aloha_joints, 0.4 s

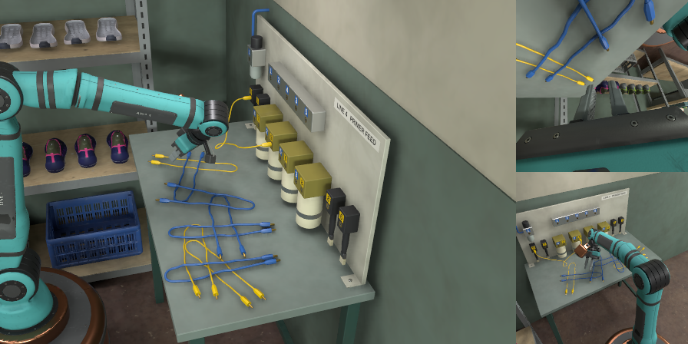R joints 6 3 105 29 100 -134, 584 49 110, -39 52 -76, -81 -58 1, 22. Camera 278 -1407 983, 31 79 -53, 93 -35 2
[0.111, 0.052, 1.839, 0.508, 1.751, -2.339, 0.20]

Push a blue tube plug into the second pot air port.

[0.095, 0.083, 1.886, 0.401, 1.746, -2.556, 0.20]
